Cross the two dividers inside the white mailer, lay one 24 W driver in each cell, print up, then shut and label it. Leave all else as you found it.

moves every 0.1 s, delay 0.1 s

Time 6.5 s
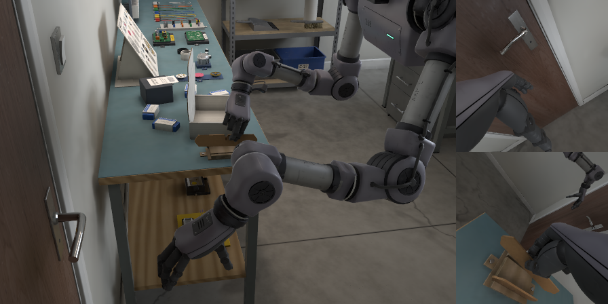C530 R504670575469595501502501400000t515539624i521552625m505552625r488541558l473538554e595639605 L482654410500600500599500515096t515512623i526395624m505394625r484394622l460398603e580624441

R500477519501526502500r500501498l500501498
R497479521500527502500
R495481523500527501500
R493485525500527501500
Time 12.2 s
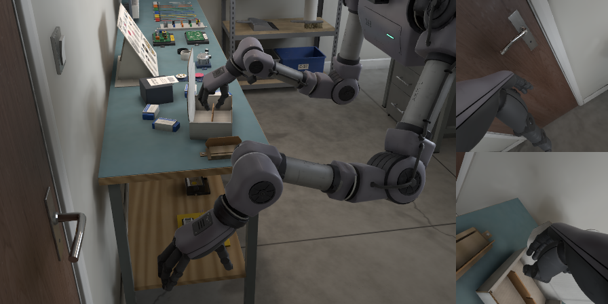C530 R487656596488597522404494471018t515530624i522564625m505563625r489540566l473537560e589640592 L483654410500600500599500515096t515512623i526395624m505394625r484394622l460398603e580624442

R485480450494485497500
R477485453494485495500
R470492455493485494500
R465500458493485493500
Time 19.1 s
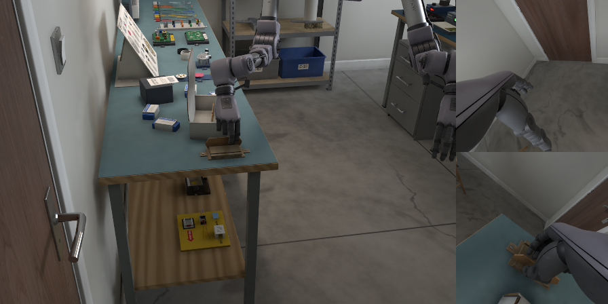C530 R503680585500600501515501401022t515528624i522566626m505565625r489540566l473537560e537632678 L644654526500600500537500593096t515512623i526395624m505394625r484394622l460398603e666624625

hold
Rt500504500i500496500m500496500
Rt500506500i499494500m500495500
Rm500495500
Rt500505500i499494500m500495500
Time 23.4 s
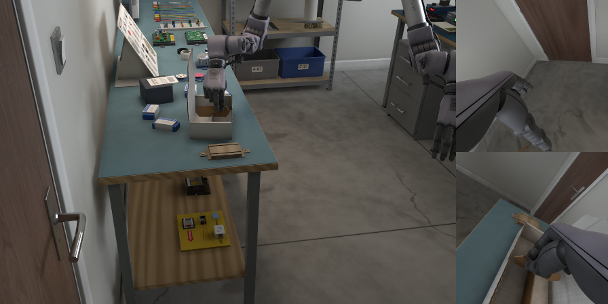C530 R494674629503600495487496401000t514538624i521550625m505552624r488542556l472540551e529638727 L644654526500600500537500593096t515512623i526395624m505394625r484394622l460398603e666624625

R500511500t505520492m500495498r500501500
R500510500
R500509500
R500509500
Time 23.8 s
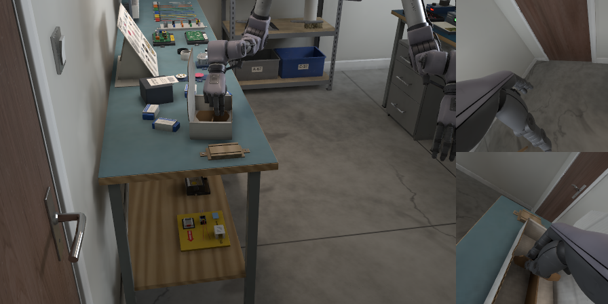C530 R493678629503600495487495401000t515538624i521550625m505552625r488543556l472540551e530638727 L644654526500600500537500593096t515512623i526395624m505394625r484394622l460398603e666624625

hold
hold
hold
hold
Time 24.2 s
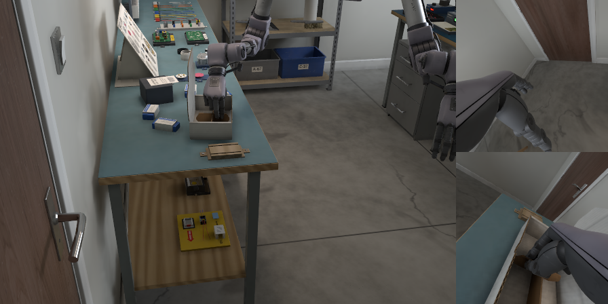C530 R493680629503600495487495401000t515538624i521550625m505552625r488543556l472540551e531639727 L644654526500600500537500593096t515512623i526395624m505394625r484394622l460398603e666624625

Rt503515495i500495498m500496498
Rt501505499i500498500m500499500
Rt500499500i500501500m500501500
hold
Ri500502501m500501500
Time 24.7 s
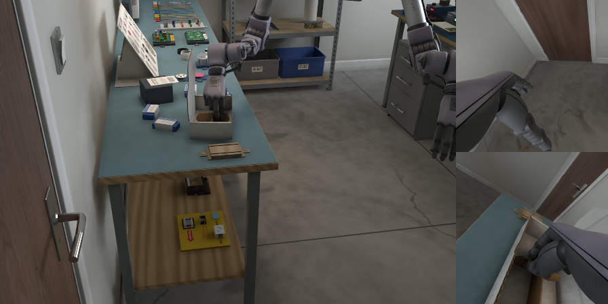C530 R493680629503600495487495401001t514535625i521550625m505553625r488543556l472540551e531639727 L644654526500600500537500593096t515512623i526395624m505394625r484394622l460398603e666624625

Rt501500499m500502500
Rt501498499i500505501m500504500
Rt501494499i501510501m500507500r500499503l500499502
Rt500491500i501512498m500509500r500498506l500499504
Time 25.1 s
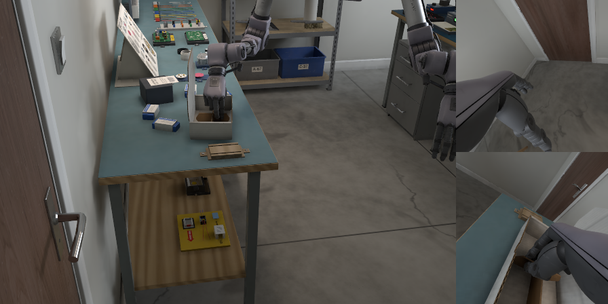C530 R493680629503600495487496401006t515533624i521552626m505557625r488543556l472540551e531639727 L644654526500600500537500593096t515512623i526395624m505394625r484394622l460398603e666624625

Rt500494500i501514500m500506500r500497507l500499505
Rt500498500i501508498r500498506l500499505
Rt500502501i500503500r500499504l500499504
R500499500l500499503
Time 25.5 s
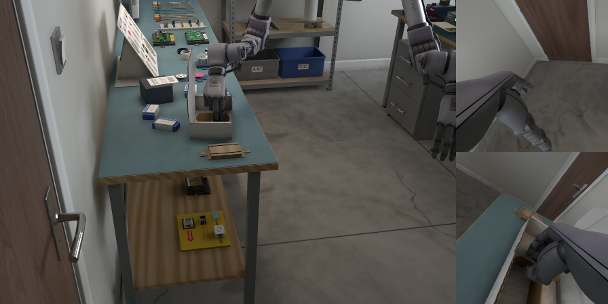C530 R493680629503600495487496401020t515528624i522564625m505563625r489540564l473538557e531639727 L644654526500600500537500593096t515512623i526395624m505394625r484394622l460398603e666624625

R500491500t500502500r500500502
R500481500r500500501l500500501
R500471500
R499464499
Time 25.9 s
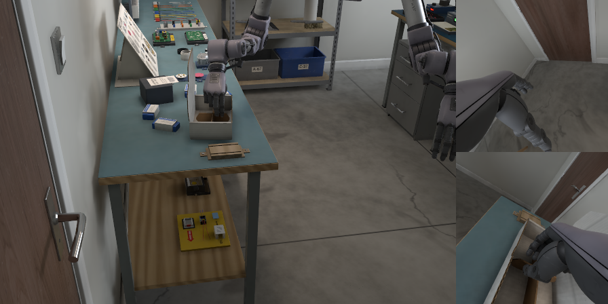C530 R494674629503600495487495401018t515530624i522563626m505563625r489540566l473538559e529638727 L644654526500600500537500593096t515512623i526395624m505394625r484394622l460398603e666624625

R498455497500499499500
R495448494499497499500
R493444494499496500500
R492443496500496501500
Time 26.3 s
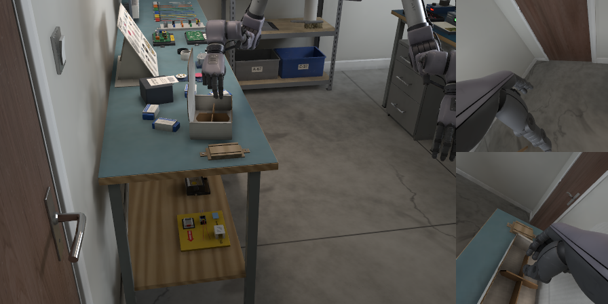C530 R492653627504600494491494401018t515530624i522563626m505563625r489540566l473538559e518636725 L644654526500600500537500593096t515512623i526395624m505394625r484394622l460398603e666624625

R490443498501496502500
R487444500502497503500
R481445503503498504500
R476449505504499505500
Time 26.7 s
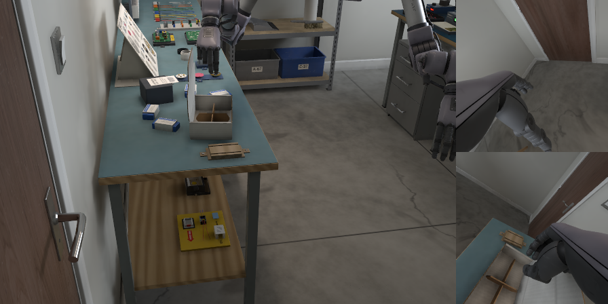C530 R486630628499600496495496400018t515530624i522563626m505563625r489540566l473538559e499627721 L644654525500600500537500593096t515512623i526395624m505394625r484394622l460398603e666624625

R466457506505502506500
R458467506505504505500
R451484505505506503500
R446500505504506501500
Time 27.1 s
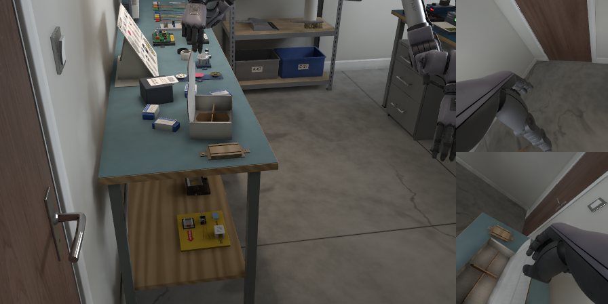C530 R470616631492600504490503401018t515530624i522563626m505563625r489540566l473538559e478608724 L644654526500600500537500593096t515512623i526395624m505394625r484394622l460398603e666624625

R448518505502505499500
R453531507501504498500
R460541510500502497500
R466546513499501496500
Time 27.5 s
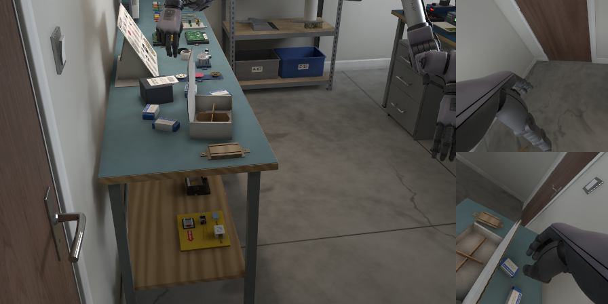C530 R451627634496600507485506401018t515530624i522563626m505563625r489540566l473538559e472597732 L644654526500600500537500593096t515512623i526395624m505394625r484394622l460398603e666624625

R470548517498501497500
R473550519498501497500
R475551521497501498500
R476549522497502499500
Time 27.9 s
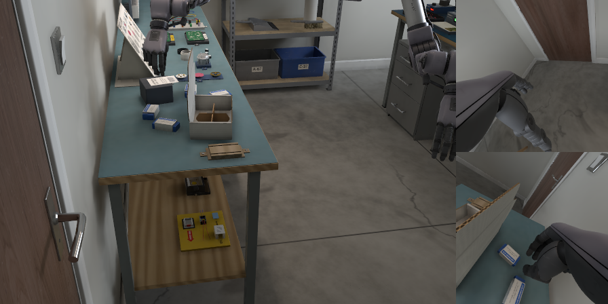C530 R439647641501600504484504401018t515530624i522563626m505563625r489540566l473538559e473596739 L644654526500600500537500593096t515512623i526395624m505394625r484394622l460398603e666624625

R475548522497503500500
R475546520497504500500
R477539514497505501500
R481530509498504502500
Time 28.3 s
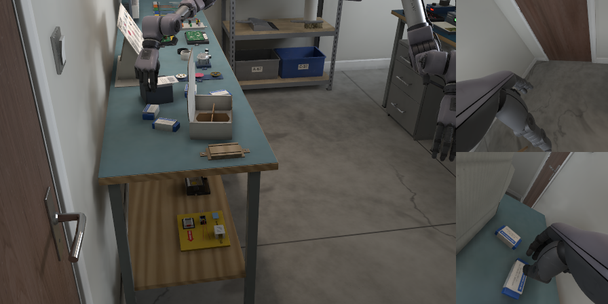C530 R430665649501600500479500402018t515530624i522563626m505563625r489540566l473538559e477601740 L644654526500600500537500593096t515512623i526395624m505394625r484394622l460398603e666624625

R488517503499503501500
hold
R499500500500500501500
hold
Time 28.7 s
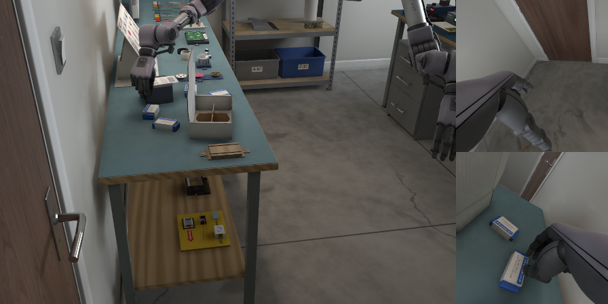C530 R426670650500600499477499403018t515530624i522563626m505563625r489540566l473538559e479604738 L644654525500600500537500593096t515512623i526395624m505394625r484394622l460398603e666624625

hold
hold
Rt500496501i501506501m500497498
Rt499483503i502520503m500486486
Rt500469501i503533501m500482469
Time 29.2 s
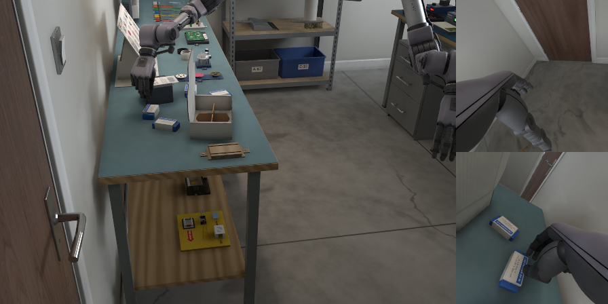C530 R426669650500600499477499403024t515525625i523571627m505558621r489540566l473538559e479604738 L644654526500600500537500593096t515512623i526395624m505394625r484394622l460398603e666624625

Rt500464498i503532498m500485458
Rt500473496i502522496m500494466
Rt500485497m500500482
Rm500500493
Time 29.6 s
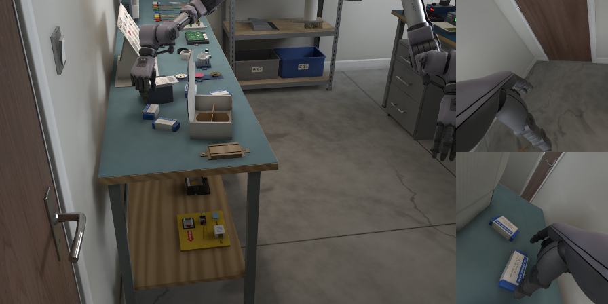C530 R426669650500600499477499403069t515490623i526603625m505543577r489540566l473538559e479604738 L644654526500600500537500593096t515512623i526395624m505394625r484394622l460398603e666624625

Rm500500497
hold
R500502500t500502501i499495501
R500510500t500505501i499492501
R500520500500501500500t500508502
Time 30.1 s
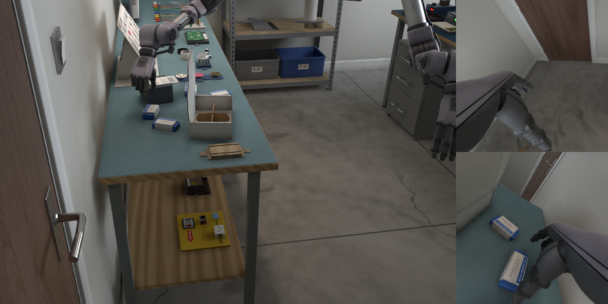C530 R426671650500600499477499403067t515489623i525600626m505543574r489540566l473538559e479606738 L644654526500600500537500593096t515512623i526395624m505394625r484394622l460398603e666624625

R500523500t500506501i499495500
R500521500t500505501i500497500
R499517500t500502500
R500514500
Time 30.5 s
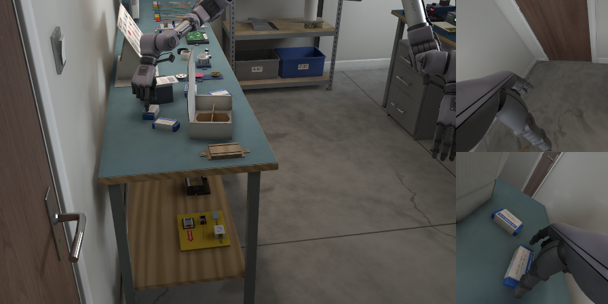C530 R426679650500600499476499403058t515496625i525594626m505543574r489540566l473538559e483611733 L644654526500600500537500593096t515512623i526395624m505394625r484394622l460398603e666624625

R500508500
R500503500t500501499
Rt500501500i500497500
Rt500507501i499491501m500500498r500500499l500500499
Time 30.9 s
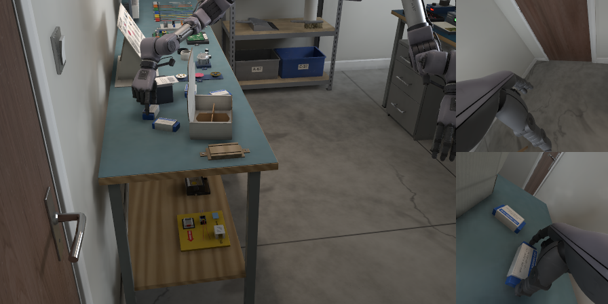C530 R426682650500600499476499403056t515498625i525594626m505543574r489540566l473538559e484613732 L644654526500600500537500593096t515512623i526395624m505394625r484394622l460398603e666624625

Rt500502500i500499500m500500501r500500501l500500501
R500501500t500504500i500498500m500500501
R500502500t500506499i500503499m500500501l500500501
Rt500510500
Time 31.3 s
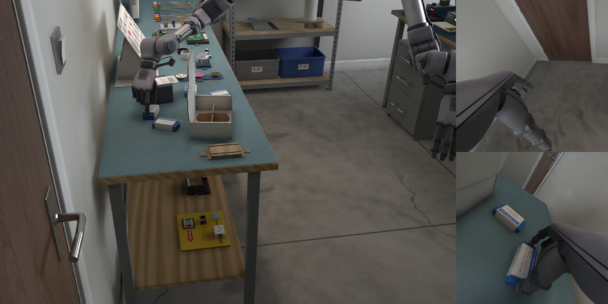C530 R426682650500600499476499403052t515500625i524590626m505543575r489540567l473538560e484613732 L644654526500600500537500593096t515512623i526395624m505394625r484394622l460398603e666624625

Rt500511500r500500499
Rt500505500i499492500m500500499l500500499
R501500499t501510500i499484500m500500497r500500497l500500497
R501492498t501516500i498479499r500500497
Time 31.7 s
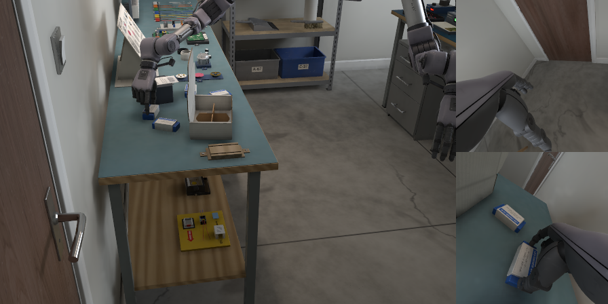C530 R426682650500600499476499403047t515505624i524589625m505543573r489540565l473538559e484613732 L644654526500600500537500593096t515512623i526395624m505394625r484394622l460398603e666624625

R502482497500499499500m500500497r500500497
R504469492501498499500m500500497r500500497l500500498
R508460485503498499500m500500497r500500497l500500498
R513454480504498499500m500500497r500500497l500500498
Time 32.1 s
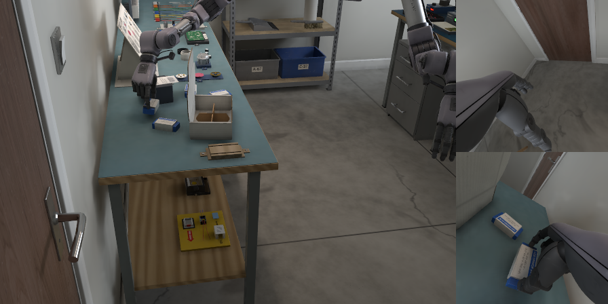C530 R428671647501600501478501402047t514504625i524588626m505544569r489540561l473538556e481609734 L644654526500600500537500593096t515512623i526395624m505394625r484394622l460398603e666624625

R515449478504498499500m500500497r500500497l500500498
R516446479504498500500
R517447482503498500500m500500497r500501497l500501498
R520446484502499500500
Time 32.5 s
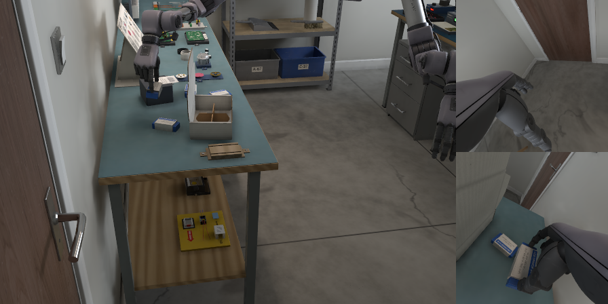C530 R435650639501600506480506402047t514504625i524588626m505544566r488540558l473538554e476604732 L644654526500600500537500593096t515512623i526395624m505394625r484394622l460398603e666624625

R522447486502499500500
R524447488502499500500m500501498r500501499l500501498
R527448490
R531451494501498500500
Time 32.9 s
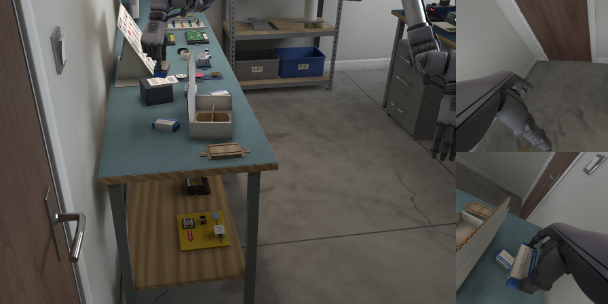C530 R444628634500600508481508402047t514504625i524588626m505544563r488542556l472539552e472598729 L644654525500600500537500593096t515512623i526395624m505394625r484394622l460398603e666624625

R535454496
R541460498500496499500
R547467499499495499500
R551485500498493498500
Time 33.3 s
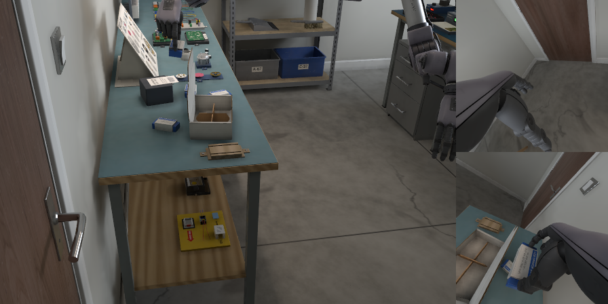C530 R461611633499600508486508401047t514504625i524588626m505545563r488542556l472539551e469594728 L644654525500600500537500593096t515512623i526395624m505394625r484394622l460398603e666624625

R554502499496492496500
R551522498495492494500
R544536497494494494500
R534547499494497495500
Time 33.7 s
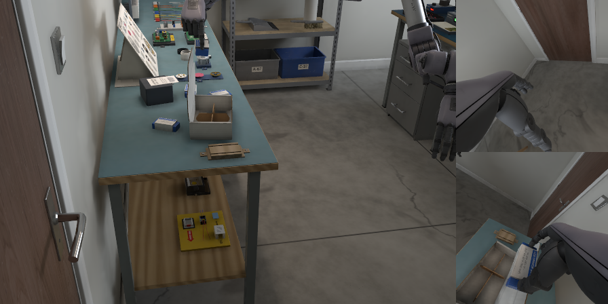C530 R481618631504600502496502400047t514504625i524588626m505545563r488542556l472539551e476605728 L644654526500600500537500593096t515512623i526395624m505394625r484394622l460398603e666624625

R527552503494500497500
R519554509496502499500
R515555513498504501500
R511554518500505502500
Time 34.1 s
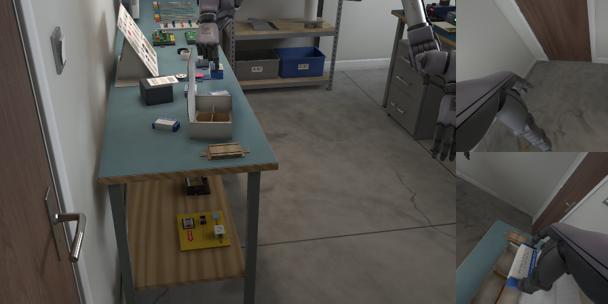C530 R490639634506600496494496400047t514504625i524588626m505545563r488542556l472539551e497623735 L644654526500600500537500593096t515512623i526395624m505394625r484394622l460398603e666624625

R510554522501506504500
R507548523502505505500
R506543520503504504500
R503536512
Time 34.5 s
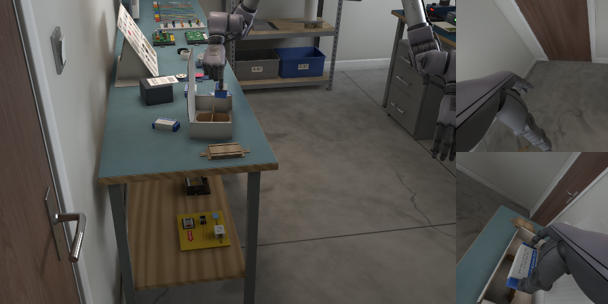C530 R493660643501600498487498401047t514504625i524588626m505545563r488542556l472539551e518631743 L644654526500600500537500593096t515512623i526395624m505394625r484394622l460398603e666624625

R501529505
R499516500
R500506500
hold
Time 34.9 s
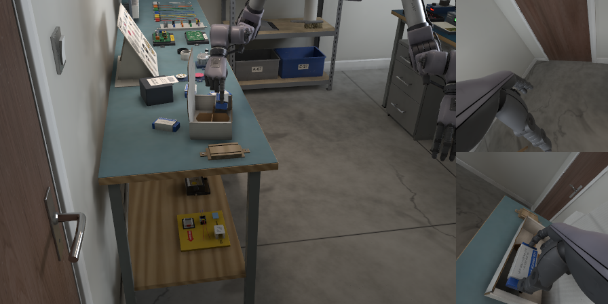C530 R494668644500600499487499401047t514504625i524588626m505545563r488542556l472539551e523632744 L644654526500600500537500593096t515512623i526395624m505394625r484394622l460398603e666624625

R500500500
hold
R499504499500501497500
R499508498500502494500
R498511498500502493500
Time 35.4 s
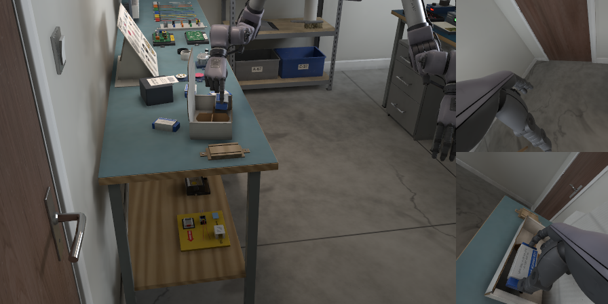C530 R494669644503600499486499401047t514504625i524588626m505545563r488542556l472539551e522632744 L644654526500600500537500593096t515512623i526395624m505394625r484394622l460398603e666624625

R499514498500501494500
R499517499500501496500
R500518500
R500516500
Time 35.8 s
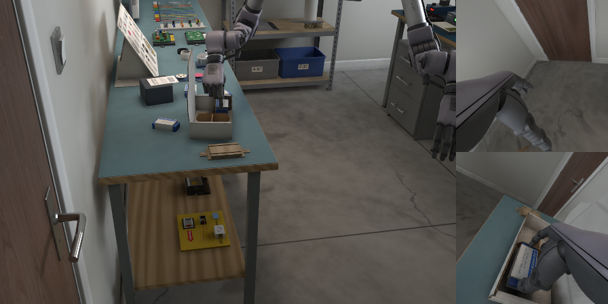C530 R493675643511599499484500401047t514504625i524588626m505545563r488542556l472539551e521632743 L644654526500600500537500593096t515512623i526395624m505394625r484394622l460398603e666624625

R500512500
R500509500
R500507500
R500505500
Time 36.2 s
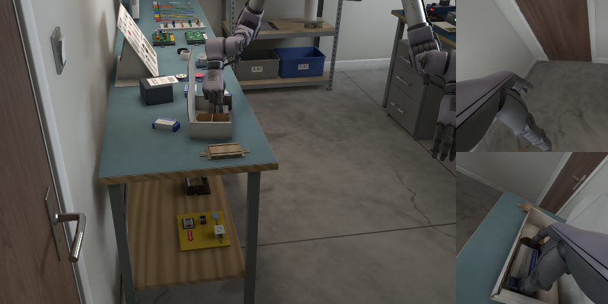C530 R494680643510599498484500401047t514504625i524588626m505545563r488542556l472539551e523633742 L644654526500600500537500593096t515512623i526395624m505394625r484394622l460398603e666624625

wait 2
Rr500501500l500501500
Rt502513500i499487500m500500502r500500502l500500501
R500499500t502505500i500496500m500499507r500499505l500499504
R500491500t501499500i500502500m500499509r500499505l501498508
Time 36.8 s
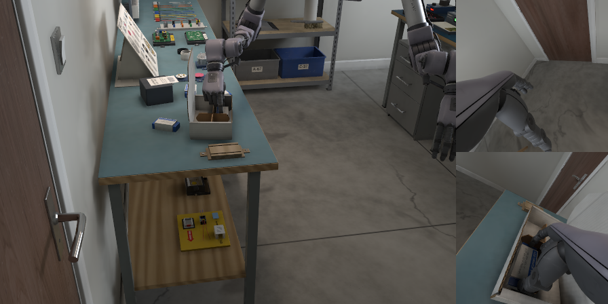C530 R494681643510599499484500401047t514504625i524588626m505544564r488542557l472540552e523633742 L644654526500600500537500593096t515512623i526395624m505394625r484394622l460398603e666624625

R500482500t501498500i500503500m500500506r500498507
R500472500t500497500i500503500m500500505r500499505
R500467499500499500500t500498500r500499504
R499459494499496501500
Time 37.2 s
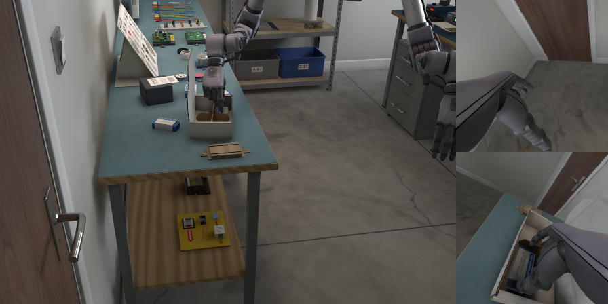C530 R494673643510599498484500401050t515502625i524591626m505544573r489540565l473538559e519631744 L644654526500600500537500593096t515512623i526395624m505394625r484394622l460398603e666624625

R497452488498493501500
R496449485498490502500
R495448484499487503500
R494447485499485504500
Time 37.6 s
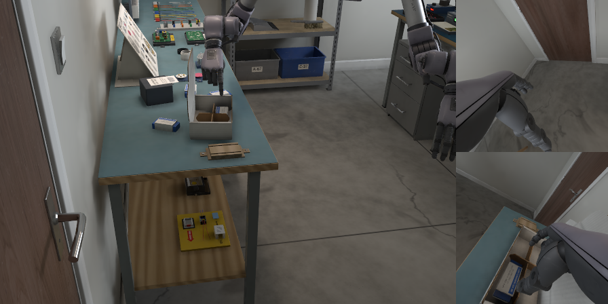C530 R492653639508600497495498400051t515502625i525591626m505543574r489540566l473538559e503625740 L644654525500600500537500593096t515512623i526395624m505394625r484394622l460398603e666624625

R491446485499484505500
R485449487500484507500
R480451488500484508500
R472456488500485508500
